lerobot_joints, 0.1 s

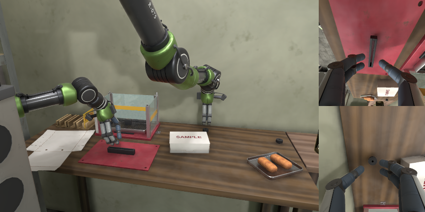R joints 18 32 49 22 -46 145, 687 -392 63, 0 0 -100, -99 -11 0, 34, tips 0 -26 145, 12 25 146, -12 25 147. L joints -40 -7 100 -17 -53 -127, 411 -62 68, 0 -31 -95, 100 1 0, 31, tips 0 25 145, 12 -23 146, -12 -24 146. Torso joints 695. Base. Camera -353 -436 488, 92 24 -33, 24 -97 -2
{"right_j1.pos": 18.3, "right_j2.pos": 32.2, "right_j3.pos": 48.8, "right_j4.pos": 21.5, "right_j5.pos": -45.6, "right_j6.pos": 145.1, "right_grip.pos": 27, "right_thumb_x.pos": 0.0, "right_thumb_y.pos": -26.1, "right_thumb_z.pos": 145.0, "right_index_x.pos": 11.5, "right_index_y.pos": 25.0, "right_index_z.pos": 146.4, "right_middle_x.pos": -11.5, "right_middle_y.pos": 25.0, "right_middle_z.pos": 146.7, "left_j1.pos": -39.7, "left_j2.pos": -7.3, "left_j3.pos": 100.4, "left_j4.pos": -17.1, "left_j5.pos": -52.8, "left_j6.pos": -127.4, "left_grip.pos": 25, "left_thumb_x.pos": 0.0, "left_thumb_y.pos": 24.6, "left_thumb_z.pos": 145.3, "left_index_x.pos": 11.5, "left_index_y.pos": -23.5, "left_index_z.pos": 146.4, "left_middle_x.pos": -11.5, "left_middle_y.pos": -23.9, "left_middle_z.pos": 146.2, "t1.pos": 694.5, "forward.pos": 0.0, "left.pos": 0.0, "turn_left.pos": 0.0}

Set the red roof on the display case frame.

{"right_j1.pos": 18.3, "right_j2.pos": 32.2, "right_j3.pos": 48.7, "right_j4.pos": 21.6, "right_j5.pos": -45.6, "right_j6.pos": 145.1, "right_grip.pos": 27, "right_thumb_x.pos": 0.0, "right_thumb_y.pos": -26.1, "right_thumb_z.pos": 144.9, "right_index_x.pos": 11.5, "right_index_y.pos": 24.5, "right_index_z.pos": 146.4, "right_middle_x.pos": -11.5, "right_middle_y.pos": 25.1, "right_middle_z.pos": 145.9, "left_j1.pos": -40.3, "left_j2.pos": -6.5, "left_j3.pos": 96.9, "left_j4.pos": -18.3, "left_j5.pos": -50.5, "left_j6.pos": -125.5, "left_grip.pos": 25, "left_thumb_x.pos": 0.0, "left_thumb_y.pos": 24.0, "left_thumb_z.pos": 145.4, "left_index_x.pos": 11.5, "left_index_y.pos": -23.3, "left_index_z.pos": 146.5, "left_middle_x.pos": -11.5, "left_middle_y.pos": -23.5, "left_middle_z.pos": 146.3, "t1.pos": 694.5, "forward.pos": 0.0, "left.pos": 0.1, "turn_left.pos": 0.0}
